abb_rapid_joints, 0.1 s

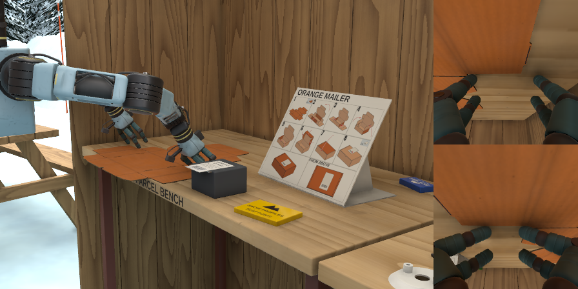R joints 82 40 -102 90 52 -56 -23, 615 -183 866, 53 -1 -85, 2 100 0, 32, tips 19 -25 109, 19 23 108, -19 25 109, -19 -25 110. L joints 75 58 -91 91 59 -51 -46, 614 304 884, 54 -1 -84, 2 100 0, 81, tips 18 48 131, 19 -49 131, -19 -48 131, -19 48 131. Torso joints 699. Base. Camera -294 -1544 1289, 56 80 -20, 82 -58 0
T_ROB_R: MoveAbsJ [81.7,39.8,-102.3,90.0,52.1,-56.0,-22.8], vmax, fine, tool0;
T_ROB_R: g_MoveTo 31.7;
T_ROB_R: Set_thumb [18.6,-24.7,108.9];
T_ROB_R: Set_index [18.6,23.2,108.2];
T_ROB_R: Set_middle [-18.6,25.0,109.3];
T_ROB_R: Set_ring [-18.6,-25.2,109.6];
T_ROB_L: MoveAbsJ [75.2,57.6,-90.8,91.4,59.1,-51.1,-46.1], vmax, fine, tool0;
T_ROB_L: g_MoveTo 81.2;
T_ROB_L: Set_thumb [18.0,47.9,131.1];
T_ROB_L: Set_index [18.6,-49.5,130.9];
T_ROB_L: Set_middle [-18.6,-48.2,131.2];
T_ROB_L: Set_ring [-18.6,48.2,131.2];
Set_torso [698.6];
Set_base [0.0,0.0,0.0];

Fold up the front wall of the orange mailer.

T_ROB_R: MoveAbsJ [81.8,39.2,-103.6,96.8,48.5,-59.7,-15.3], vmax, fine, tool0;
T_ROB_R: g_MoveTo 34.8;
T_ROB_R: Set_thumb [18.6,-25.3,110.1];
T_ROB_R: Set_index [18.6,26.8,110.3];
T_ROB_R: Set_middle [-18.6,25.4,109.2];
T_ROB_R: Set_ring [-18.6,-24.6,110.3];
T_ROB_L: MoveAbsJ [74.2,65.3,-91.1,97.8,59.3,-49.9,-47.0], vmax, fine, tool0;
T_ROB_L: g_MoveTo 81.1;
T_ROB_L: Set_thumb [18.6,49.1,130.8];
T_ROB_L: Set_index [18.6,-48.5,131.1];
T_ROB_L: Set_middle [-18.6,-48.5,131.1];
T_ROB_L: Set_ring [-18.6,48.5,131.1];
Set_base [-0.1,-0.1,0.0];
